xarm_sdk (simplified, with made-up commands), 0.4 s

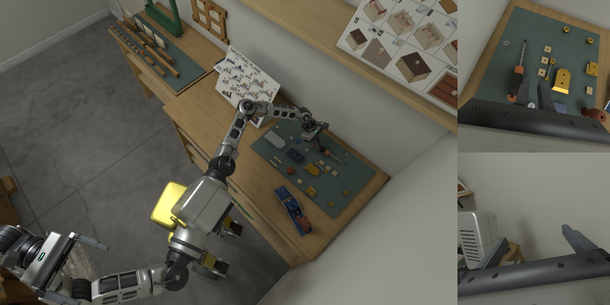R -39 -273 683, 97 6 -24, 8 -99 7, 110. L 423 593 103, 57 -19 -80, -35 -94 -2, 17. Base. Camera 314 -164 1321, -23 41 -88, 93 37 -7
right.set_servo_cartesian([-38.9, -272.7, 682.8, 163.9, -75.3, 20.0])
right.set_gripper_position(850)
left.set_servo_cartesian([422.7, 592.9, 103.3, -178.5, -37.1, -21.3])
left.set_gripper_position(131)
base.move(0.0, 0.0, 0.0)

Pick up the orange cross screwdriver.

right.set_servo_cartesian([-38.8, -272.8, 682.8, 163.9, -75.3, 20.0])
left.set_servo_cartesian([425.9, 634.8, 74.6, -180.0, -41.8, -18.5])
